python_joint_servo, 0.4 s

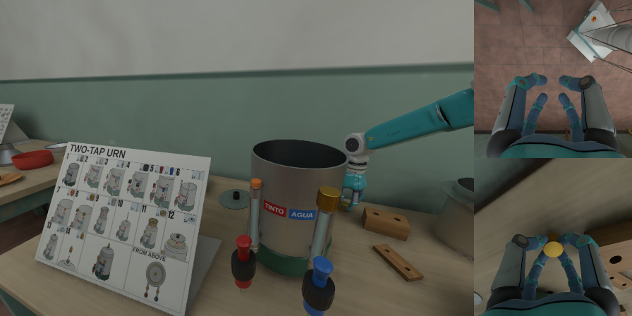R joints 39 70 -70 55 -80 56 22, 409 -623 32, 1 1 -100, -83 56 0, 23, tips 0 -19 123, 20 0 123, 0 17 123, -17 0 123. L joints 61 88 -49 125 -80 92 -43, 354 353 332, 0 -1 -100, -10 -100 1, 30, tips 0 22 123, 22 0 123, 0 -22 123, -22 0 123. Torso joints 501. Base. Camera 156 -48 394, 80 -48 -35, -51 -86 0
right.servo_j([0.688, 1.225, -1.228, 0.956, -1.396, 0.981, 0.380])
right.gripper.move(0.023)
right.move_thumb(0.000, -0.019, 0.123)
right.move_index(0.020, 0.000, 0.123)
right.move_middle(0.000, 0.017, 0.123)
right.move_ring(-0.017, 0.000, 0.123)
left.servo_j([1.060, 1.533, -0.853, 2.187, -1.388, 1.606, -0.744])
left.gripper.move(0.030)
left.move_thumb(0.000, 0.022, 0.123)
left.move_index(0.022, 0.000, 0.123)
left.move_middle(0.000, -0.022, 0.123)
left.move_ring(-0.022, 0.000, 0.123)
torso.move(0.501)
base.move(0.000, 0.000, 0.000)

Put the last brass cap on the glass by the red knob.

right.servo_j([0.686, 1.462, -1.221, 1.333, -1.432, 0.997, 0.419])
right.gripper.move(0.008)
right.move_thumb(0.000, -0.001, 0.113)
right.move_index(-0.005, 0.000, 0.108)
right.move_middle(0.000, -0.008, 0.108)
right.move_ring(0.007, 0.000, 0.107)
left.servo_j([1.060, 1.534, -0.853, 2.188, -1.387, 1.605, -0.745])
